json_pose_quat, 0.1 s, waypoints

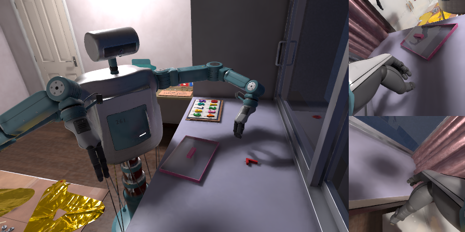R 471 -227 246, 0 0 -100, 100 0 0, 96, tips 15 -12 123, 21 106 124, 4 106 125. L 439 419 66, -1 0 -100, -32 95 0, 19, tips 15 -30 124, 21 -64 126, 4 -64 126. Base. Camera 990 -282 622, -75 47 -46, 56 83 -7
{"right": {"position": [0.471, -0.227, 0.246], "rotation": [0.000, 0.707, 0.707, 0.000], "gripper": 0.096, "thumb": [0.015, -0.012, 0.123], "index": [0.021, 0.106, 0.124], "middle": [0.004, 0.106, 0.125]}, "left": {"position": [0.439, 0.419, 0.066], "rotation": [0.005, 0.160, -0.987, -0.001], "gripper": 0.019, "thumb": [0.015, -0.030, 0.124], "index": [0.021, -0.064, 0.126], "middle": [0.004, -0.064, 0.126]}, "base": [0.000, 0.000, 0.000]}

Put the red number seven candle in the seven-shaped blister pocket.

{"left": {"position": [0.486, 0.399, 0.066], "rotation": [0.001, 0.190, -0.982, -0.001], "gripper": 0.018, "index": [0.021, -0.063, 0.125], "middle": [0.004, -0.064, 0.125]}}
